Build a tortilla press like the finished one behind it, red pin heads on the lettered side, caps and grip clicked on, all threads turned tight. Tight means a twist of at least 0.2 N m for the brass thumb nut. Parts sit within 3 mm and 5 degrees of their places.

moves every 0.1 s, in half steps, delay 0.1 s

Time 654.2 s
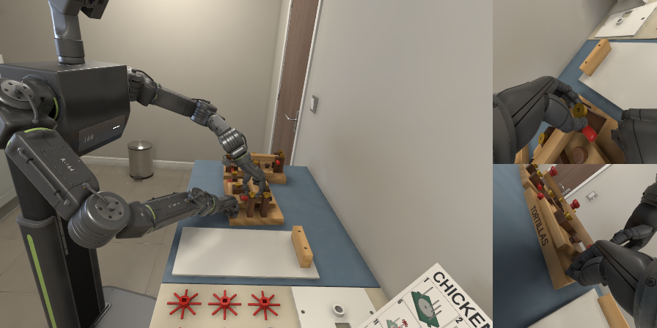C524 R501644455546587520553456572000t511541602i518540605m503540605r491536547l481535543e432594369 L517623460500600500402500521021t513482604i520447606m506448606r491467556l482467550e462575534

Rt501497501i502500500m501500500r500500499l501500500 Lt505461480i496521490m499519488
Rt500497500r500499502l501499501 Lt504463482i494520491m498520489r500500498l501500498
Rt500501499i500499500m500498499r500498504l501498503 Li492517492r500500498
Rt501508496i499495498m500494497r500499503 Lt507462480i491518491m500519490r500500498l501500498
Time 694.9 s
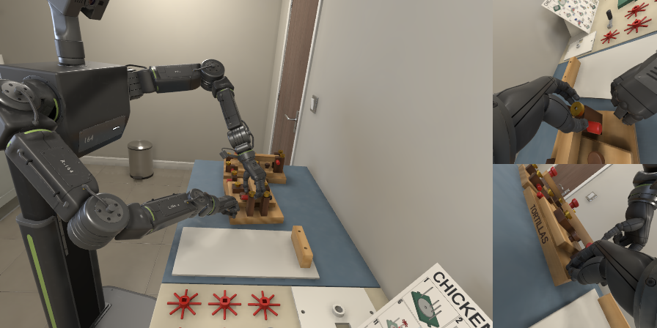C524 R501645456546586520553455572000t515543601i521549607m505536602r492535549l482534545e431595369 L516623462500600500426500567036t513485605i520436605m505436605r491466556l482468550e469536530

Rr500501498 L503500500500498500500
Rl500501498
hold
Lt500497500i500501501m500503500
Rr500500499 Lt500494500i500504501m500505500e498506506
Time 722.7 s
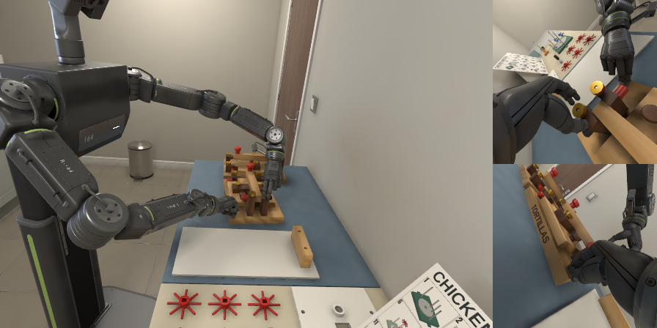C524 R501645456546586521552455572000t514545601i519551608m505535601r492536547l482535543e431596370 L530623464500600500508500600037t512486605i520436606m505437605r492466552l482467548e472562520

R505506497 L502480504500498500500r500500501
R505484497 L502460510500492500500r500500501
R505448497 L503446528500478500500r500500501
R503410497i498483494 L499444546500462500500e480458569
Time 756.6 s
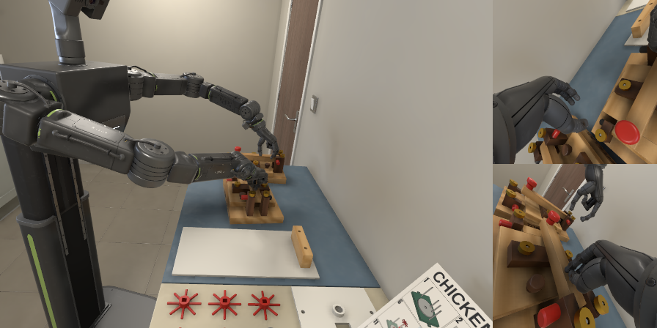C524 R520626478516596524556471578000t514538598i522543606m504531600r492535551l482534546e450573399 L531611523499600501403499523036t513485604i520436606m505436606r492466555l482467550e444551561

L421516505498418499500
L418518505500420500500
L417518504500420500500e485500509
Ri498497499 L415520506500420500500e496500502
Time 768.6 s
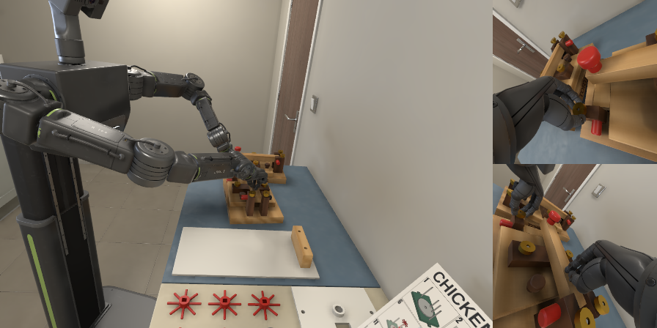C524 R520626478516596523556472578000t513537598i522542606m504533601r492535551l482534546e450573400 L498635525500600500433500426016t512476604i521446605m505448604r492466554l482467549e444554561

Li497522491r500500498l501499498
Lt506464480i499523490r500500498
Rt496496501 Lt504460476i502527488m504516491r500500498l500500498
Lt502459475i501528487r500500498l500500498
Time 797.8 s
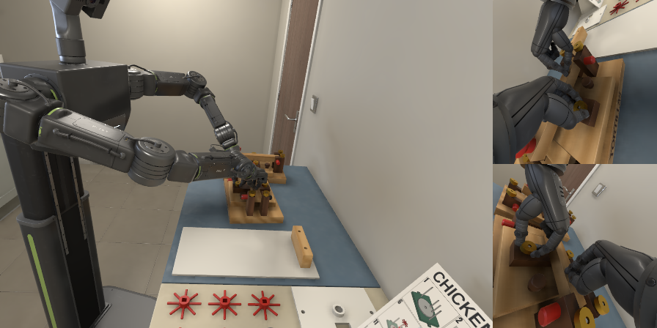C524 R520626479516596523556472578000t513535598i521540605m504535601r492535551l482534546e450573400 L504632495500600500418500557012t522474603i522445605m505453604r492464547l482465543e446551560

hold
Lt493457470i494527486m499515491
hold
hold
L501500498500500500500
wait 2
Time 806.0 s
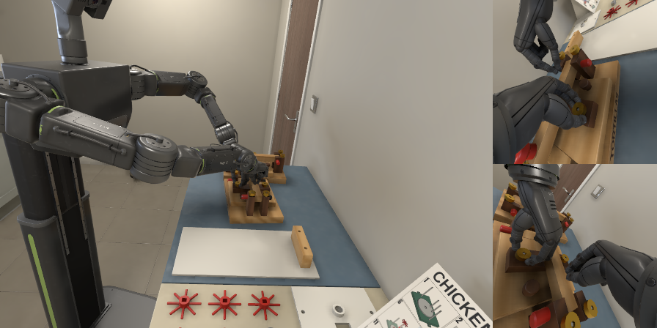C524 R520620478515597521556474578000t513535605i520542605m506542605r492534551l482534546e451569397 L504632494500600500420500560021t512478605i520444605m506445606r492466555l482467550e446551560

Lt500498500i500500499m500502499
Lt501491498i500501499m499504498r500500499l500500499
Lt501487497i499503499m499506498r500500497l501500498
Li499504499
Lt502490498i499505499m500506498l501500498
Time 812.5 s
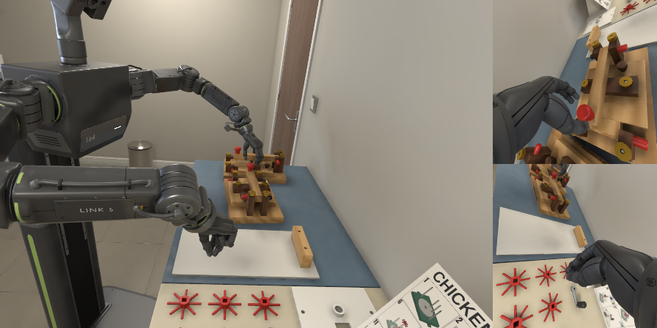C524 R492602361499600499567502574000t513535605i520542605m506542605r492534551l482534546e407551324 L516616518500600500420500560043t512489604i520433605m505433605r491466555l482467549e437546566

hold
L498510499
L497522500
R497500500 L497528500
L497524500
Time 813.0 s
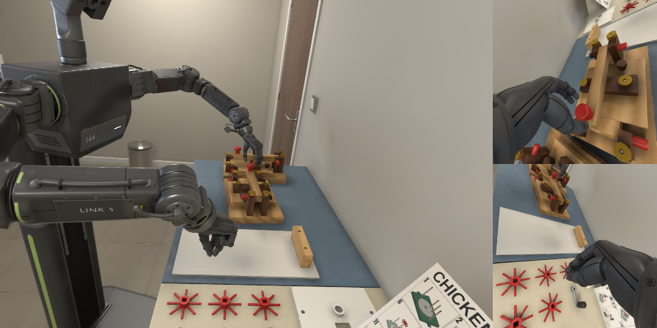C524 R492602361499600499567502575000t513535605i520542605m506542605r492534551l482534546e407551324 L516618518500600500420500560043t512489604i520433605m505433605r491466555l482467549e437546566

L498514499
hold
hold
hold
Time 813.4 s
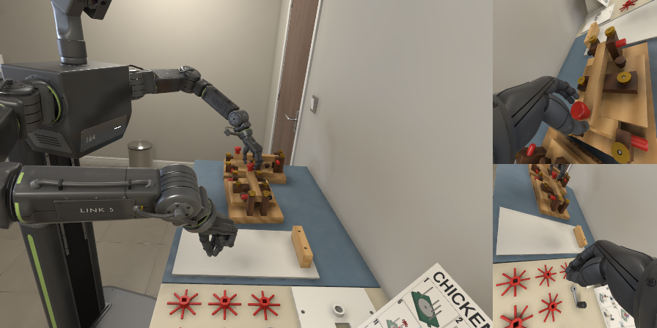C524 R492602361499600499567502575000t513535605i520542605m506542605r492534551l482534546e407551324 L516621517500600500420500560043t512489604i520433605m505433605r491466555l482467549e438547565

hold
L497500500
Lt500495500i500505500m500504500l501501501
hold
Lt500495500i500505500m500504500
Lt500496500i500505500m500504500
Lt500496500i500505500m500504500
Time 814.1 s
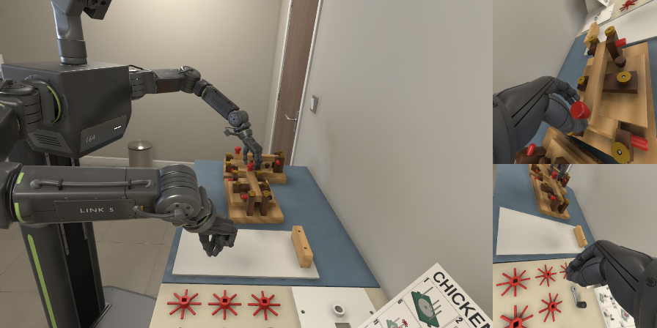C524 R492602361499600499567502574000t513535605i520542605m506542605r492534551l482534546e407551324 L516621518500600500420500560035t512484605i520438605m505437605r491466555l482467550e438547565

Lt500496500i500505500m500504500
Lt500496500i500505500m500504500
Lt500495500i500499500m500504500
Lt500501500m500504501
Lt501494498i499504499m500501499
Lt501489497i499507499m500503498r500500498l500500498
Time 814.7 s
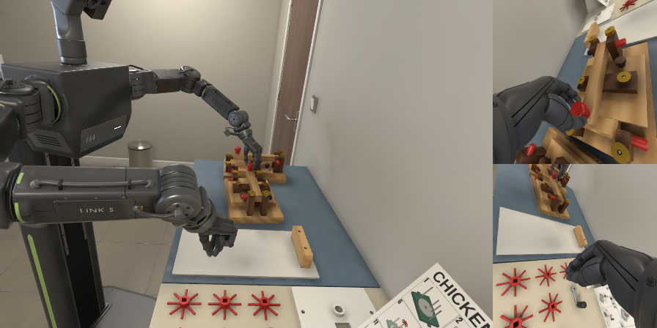C524 R492602361499600499567502575000t513535605i520542605m506542605r492534551l482534546e407551324 L516621518500600500420500560026t512481605i520441605m505442606r491466555l482467550e438547565

Lt501492498i499505499m500502498
Lt500492498m500503499r500500498l501500498
Lt500491498i499505499m500504499r500500498l501500498
Lt501490498i499506499r500500498
Lr500500498l500500498
Lr500500498l500500498
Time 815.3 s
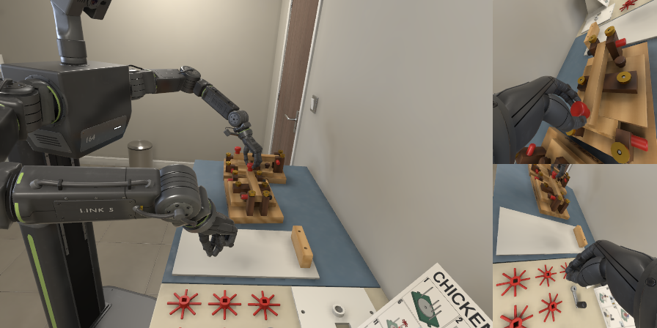C524 R492602361499600499567502574000t513535605i520542605m506542605r492534551l482534546e407551324 L516621518500600500420500560024t512479604i520443605m505442605r492466552l483467546e438547565

L499498502r500500498
hold
Lr500499498l500499498
L497498500
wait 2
L496498499t501489497m500505498r500499499l500499500
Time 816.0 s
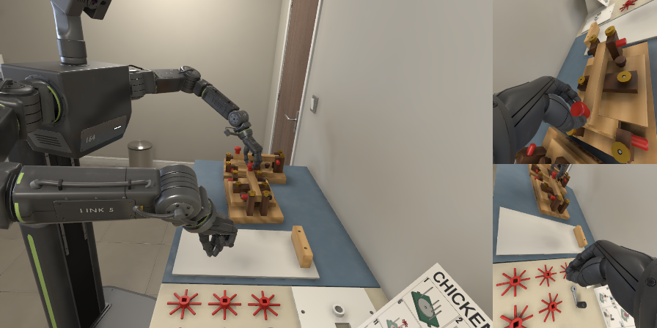C524 R492602361499600499567502575000t513535605i520542605m506542605r492534551l482534546e407551324 L516621518500600500420500560024t513479604i520443605m505442605r492465548l482466543e438547565

L494498501i499507498
L493498499r500499499
Ll500499499
hold
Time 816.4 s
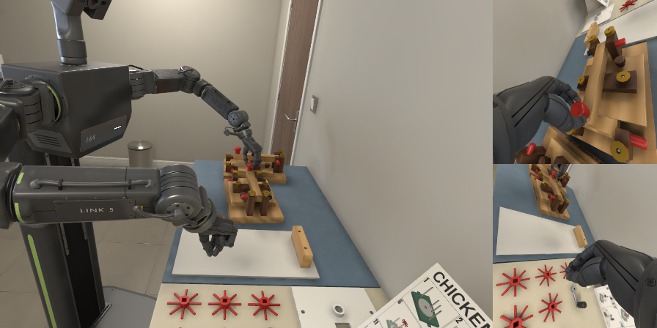C524 R492602361499600499567502575000t513535605i520542605m506542605r492534551l482534546e407551324 L515621518500600500420500560024t513479604i520443605m505442605r492464548l482465543e438547565

L496498499
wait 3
L497498500t500494499i500503499m500502499
Lt499500500i500501500m500501500
Lt500501500i500499500m500499500
Lt500502500i500498500m500498500
Lt500502500i500498500m500498500
Lt500503500i500497500m500497500
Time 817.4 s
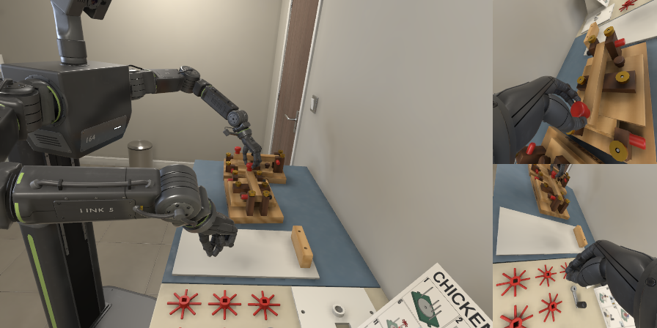C524 R492602361499600499567502575000t513535605i520542605m506542605r492534551l482534546e407551324 L515621518500600500420500560028t512481604i520441605m505440605r492464547l482465542e437547565

Lt500507500i500492500m500493500r500500501l500501503
Lr500502505l500501502
Lt500505500m500495500r500501504l501502505
Ll500501502
Lr500500502l501502503
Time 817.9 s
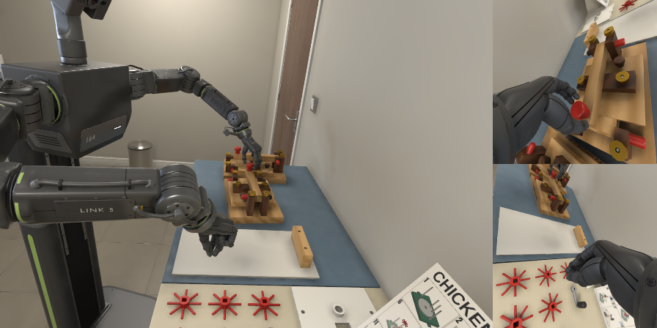C524 R492602361499600499567502574000t513535605i520542605m506542605r492534551l482534546e407551324 L515621518500600500420500560042t512488604i520433605m505433605r492466551l482466545e437547565

Ll501501502
Rt500501499i500501500m500501499 L497486497r500500502
Rt500490501i502512502m501512501r500500502l500500501 L498464493r500500502l500500501
Rt500478501i501523502m501521501l500500503 L501442467501508498500l500500501
R496498499t500475500i501522500m499525500 L505432424500516500500
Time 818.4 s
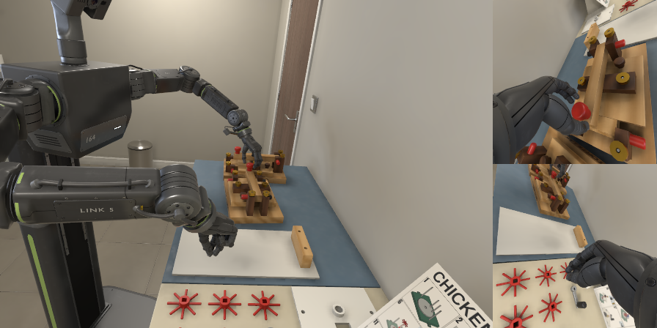C524 R492602361499600499567502575000t513533604i521545606m506545605r492534551l482534546e407551324 L515619518500600500420500560044t512489604i520433605m505433605r492465554l482468549e437546566

R497498497i499518499m499518499r500500502 L508432385500526500500r500501501
Rl500500501 L510434361500530500500l500499501
R498500496i499505499r500500502 L509442365500530500500e574472447
L508450383500526500500e565470449
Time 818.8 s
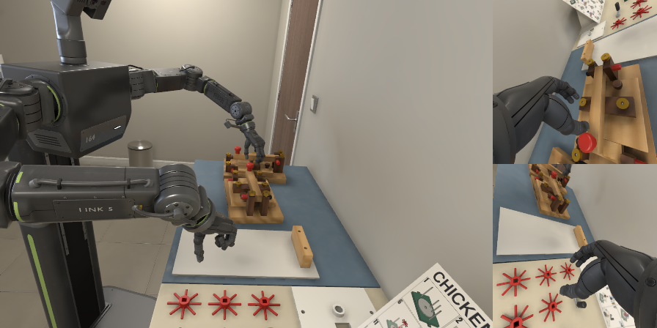C524 R492602361499600499567502574048t513509605i521569606m506570605r492534554l482534549e407551324 L516608503500600500428500569044t512489604i520433605m505433605r492466555l482468549e443544562

L504462410498520499500
Rl500499501 L501474439498514499500
L499484463
hold
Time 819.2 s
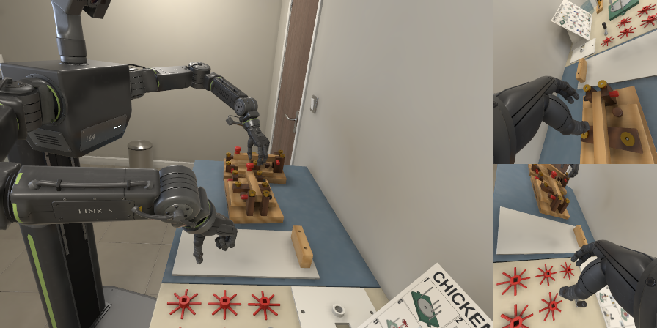C524 R492602361499600499567502575050t513508604i520571605m506571605r492534555l482533549e407550324 L517601486500600500437500578044t512489604i520433605m505433605r492466555l482467550e452539555

hold
L498498499
hold
hold
R498506522500498497500t500505500i500494500m500495500 L490508500498492496500t500495500i500505500m500504500
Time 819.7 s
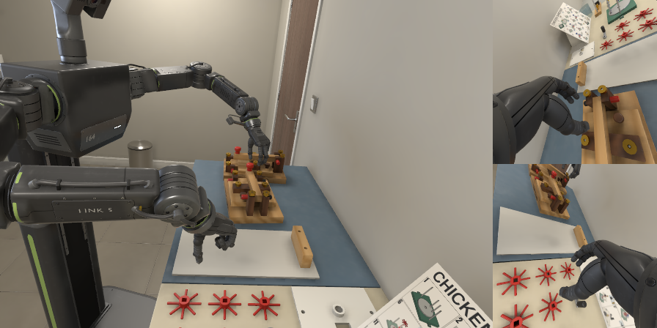C524 R492602361499600499567502574050t513508604i520571605m506571605r492534555l482533550e407550324 L518600483500600500438500579044t512489604i520433605m505433605r492466555l482467550e453539554

R500516547501496496500 L478522498496484492500
R504530586501492493500t500505500m500495500 L461542497493470486500t500495500i500505500m500504500
R507540617502490488500t500504500i500495500m500495500 L444558496490458481500t500496500i500505500m500504500
R510548640501486486500t500504500i500495500m500495500 L429574491486448476500t500496500i500505500m500504500
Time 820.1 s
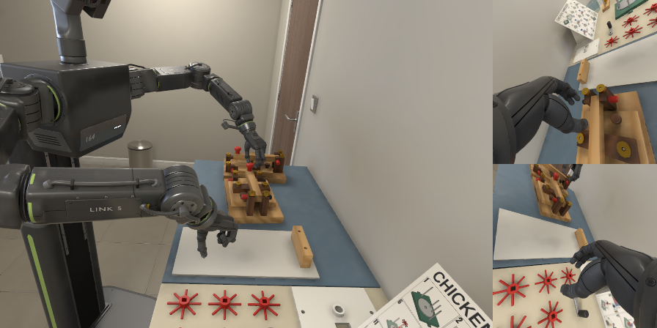C524 R493605369501600499565500576040t513513604i520565605m505565605r492534555l482533550e408551325 L514605483505600499430505572034t512484604i520438605m505437605r492466555l482467550e451540555

R508550648503486484500t500504500i500495500m500495500 L424580489483442470500t500496500i500505500m500504500
R510552653503484484500t500504500i500496500m500495500e570528547 L423582486481438466500t500496500i500505500m501504500
R508552654503484484500t500504500i500496500m500495500e574528555 L425578485481436466500t500496500i500505500m501504500
R510554655503484484500t500504500i500496500m500495500e578534566 L430572484481440466500t500496500i500505500m500504500
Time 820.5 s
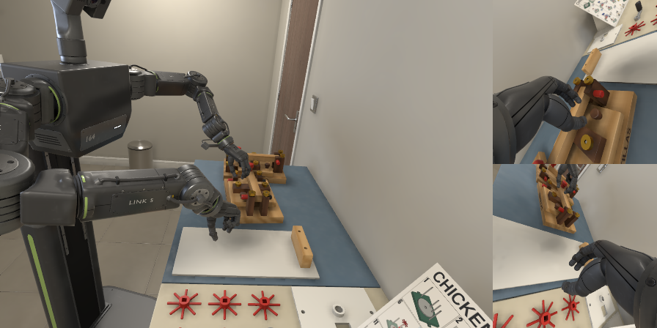C524 R495614393510600500558494581029t513517605i520559605m505559605r492534555l482533550e418556330 L503619482521598495413521545024t513480604i520444605m505442605r492466555l482467550e446551559

R509556657503484484500t500504500i500496500m500495500e576542575 L437566485483448470500t500496500i500505500m500504501
R510556658503486484500t500505500i500496500m500495500e572548582 L449568487486460476500t500496500i500505500m500504501
R510556658503486484500t500505500i500496500m500495500 L461570491490470484500t500496500i500506500m500505500
R510554658504486483500t500505500i500495500m500495500 L475564495495482491500t500496500i500506500m500506500
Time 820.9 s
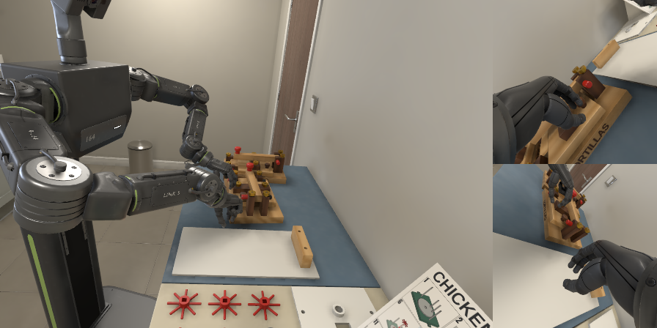C524 R498623419518598502550489586018t513522605i520554605m505553605r492534555l482533550e431562342 L493630480537593495409538516014t513475604i520451606m506447606r492466555l482467550e449564555

R510554655504484483500t500505500i500495500m500495500 L488548498t500496500i500506500m500506500
R509554650503484484500t499505500i500495500m500495500 L496528499t500495500i500505500m500505500
R508552641503486484500t499505500i500495500m500495500 Lt500495500m500506500
R507558612503490487500t500505500i500495500m500495500 Lt500495500m500505499
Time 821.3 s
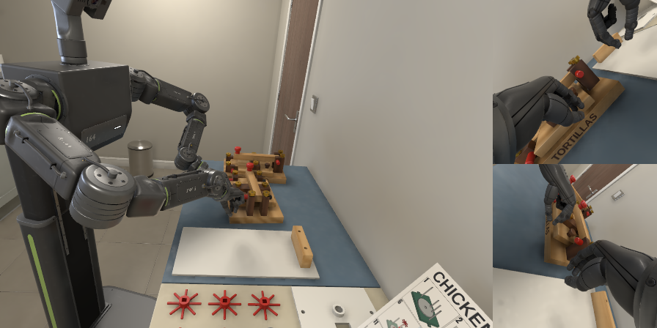C524 R501632445526596506541484590006t513528605i520548605m505546606r492534555l482533550e440572359 L492638479540591496409540510002t513470605i521457606m505454606r492466555l482467550e450572551

R505562579502494491500t500505500i500495500m500496500 L497500500t500495500
R501558542501496493500t500505500i499496500 Lt500498499i499501499
R500544518t500502499i499499499m500498499 Lt500494498i499503499m499504499r500500499l500500499
R499526504t501507498i499496499m499496498l501500499 Lt500493498i499503499r500500497l500500498
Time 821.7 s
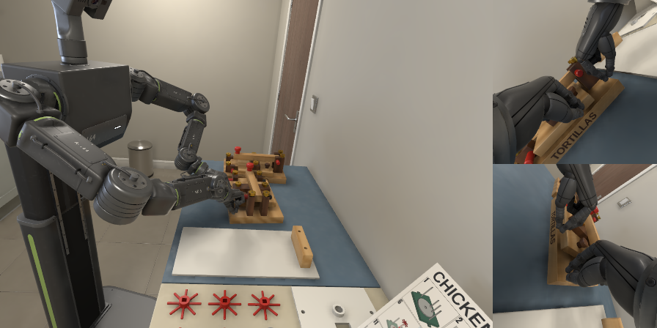C524 R502642458530595508536481591000t513534605i520543606m506542606r492534555l482533550e443580373 L492639480540591496409540510000t513466605i520459605m505458605r492466555l482467550e450572551

Rt501512496i499494498m499494497r500500497l501500498 Lt501495498i500501499m500502499
Rt502515494i498492497m499493496 Lt501496499r500500498l500500498
Rl501500498 Lr500499498l500500498
Rr500500498l501500498
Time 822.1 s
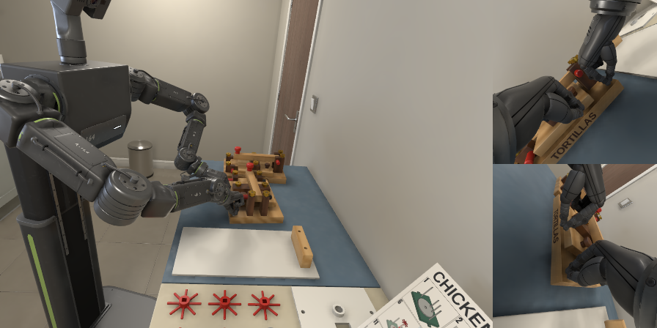C524 R502643459531595508536481591000t512537604i520541605m505541605r492534553l482533548e442582375 L491639479540591496409540511000t512466604i520460605m505459605r492466552l482467548e450572551

Rr500500498l501500498
Rr500500498l500500498
Rr500500498l500500498
Rr500500498l500500498 L500498497
Rr500500498l500501498 Ll500499500
Rt502510496i499495498m500495497r500501498
Rt501502500i500499500m500499500l500501499
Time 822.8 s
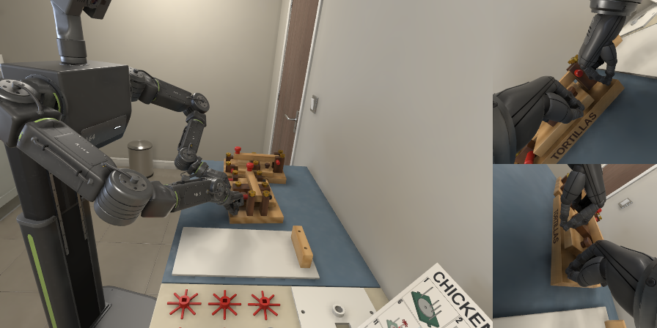C524 R502644459531595508536481591000t512537604i520541605m505541605r492534549l482533544e442582375 L492639479540592496409540511000t512466605i520461605m505459605r492466551l482466546e450572551

R498504496t500501500r500501500l500501500
Rt500502499r500501501l500501501
Rt501506498i499497499m500497498r500500502l500500502
R498506496t502512495i498494497m500494496
R498512496t502514495i498493497m499493496r499501499l500500499
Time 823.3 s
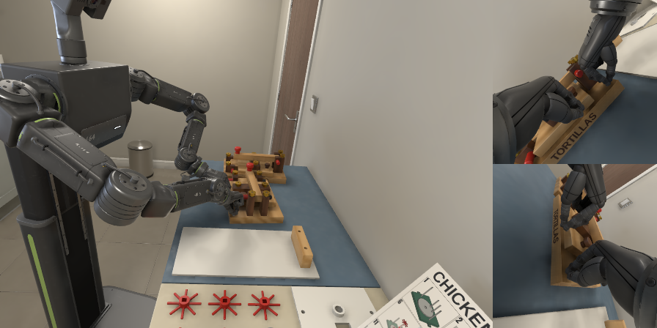C524 R502644459531595508536481591000t512536604i520541605m505542605r492535549l482534545e442582375 L492639479540592496409540511000t512466605i520461605m505459605r492466551l482466546e450572551

R498516496
R497520495
R498522493t502512495r500501499l500501499
R498524493m501494497 L500500497
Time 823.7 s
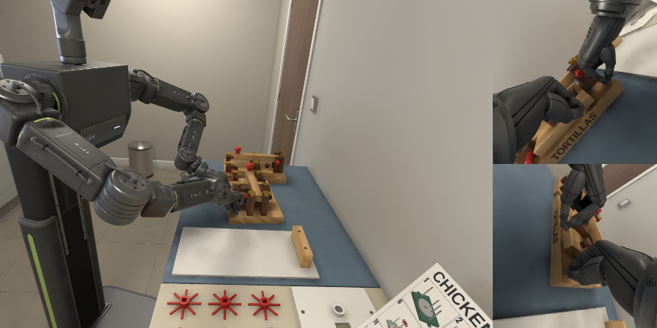C524 R502644459532594509536480591000t512538604i520540605m504541605r491536548l482534544e442583375 L492638479540591496409540511000t512466605i520461605m505459605r492466551l482466546e450572551

Ri498495498r500500499 Lt500496498
Rt502511495
R498526493t501507497i499497499m500496498r500500499l500500499
Rt501503499i499499500m500498499l501500500
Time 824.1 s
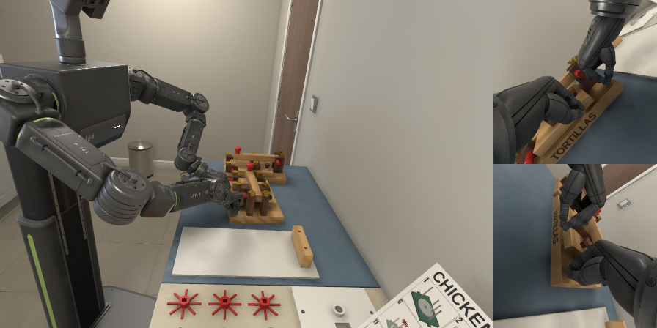C524 R502644459532594509536479591000t512538604i520540605m505541605r491536547l481535543e442583375 L491639479540591496409540511000t512467604i520461605m505459605r492466551l482466546e450572550

Rt501508497i499497499m499496498r500500501l501499501
Rt502509496i499496498m499494497
Rt502510496
Rt502511496
Rt502513495i498495498m499493496r500500499
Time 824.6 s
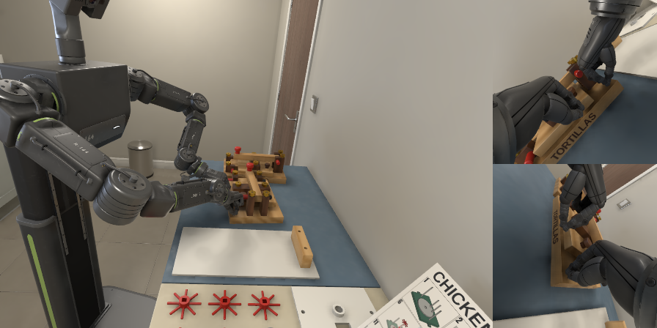C524 R502644459532594509536479591000t512537604i519540605m505541605r491536548l482534544e442583375 L491639479540591496409540511000t512467604i520461605m505459605r492466551l482466546e450572550

Rl500501499 L503506500
L504516501
Rt503512495m500494496 L507520501
Rm501494497 L509518502
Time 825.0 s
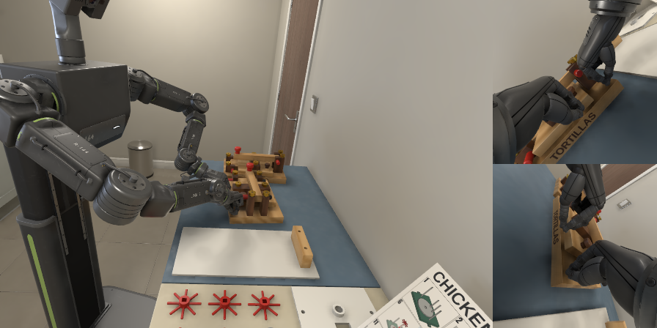C524 R502644459532594509536479591000t511538604i519539605m504541605r491536547l482535543e442583375 L492639479540591496409541511000t512467604i520461605m505459605r492466551l482466546e450573550

Rm501494497 L512510502t501495499
L512504502
Rt502509496i500496498m499495497 L512500502
Rm499495497l500500501 L510500500
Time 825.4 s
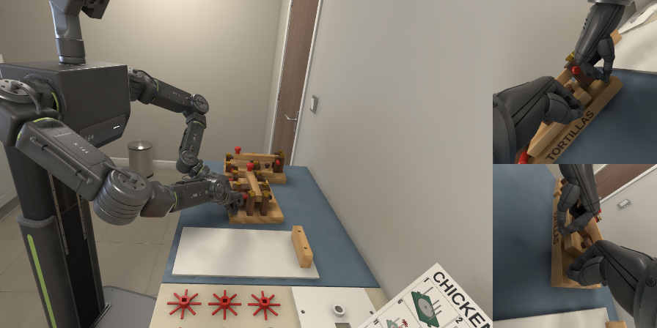C524 R502644459532594509536479591000t512538604i519539605m505541605r492536547l482535543e442583375 L493642480540591496409540511000t512466604i520461605m505459605r492466551l482466546e450573550

Rt502511496i499496498 L509500502
Rt502512495i498495498m500494496 L507502501
Rl500500499 L507502501
Rl500500499
